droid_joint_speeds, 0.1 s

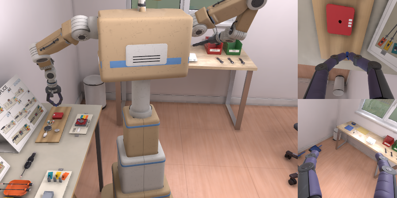R joints 30 132 -104 144 41 11 145, 270 -442 469, 88 23 -41, 34 -92 21, 126, tips 0 -74 146, 0 74 147. L joints 37 53 -70 62 -45 -13 -4, 346 489 63, 13 1 -99, 1 100 1, 3, tips 0 9 146, 0 -10 146. Torso joints 723. Base. Camera -1309 254 1001, 85 -19 -49, -21 -98 3

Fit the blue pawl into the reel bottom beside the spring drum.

[0.00, 0.00, 0.01, 0.00, 0.00, 0.00, 0.00, 0.00, 0.000, 0.000, 0.000, 0.000, 0.000, 0.000, -0.44, 0.03, 0.44, 0.72, -0.18, -0.81, 1.86, 1.00, 0.000, 0.000, 0.000, 0.000, 0.000, 0.000, 0.000, 0.000, 0.000, 0.00]
